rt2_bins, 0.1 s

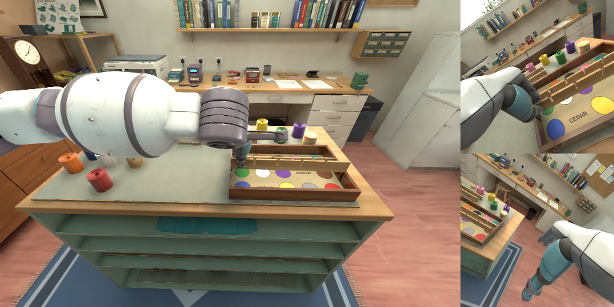R 511 -557 336, 0 0 -100, 100 0 0, 119, tips 21 -14 152, 30 130 154, 6 130 155. L 661 2 98, 13 -6 -99, -99 -2 -13, 0, tips 22 -48 153, 30 -68 155, 6 -68 154. Base. Head 4 38. Camera 262 6 430, 79 6 -61, 7 -100 0

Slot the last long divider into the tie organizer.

0 128 128 128 128 128 128 0 128 128 128 128 128 128 128 128 128 128 127 127 128 128 128 255 128 128 128 128 128 128 128 128 128 128 128 128 128 128
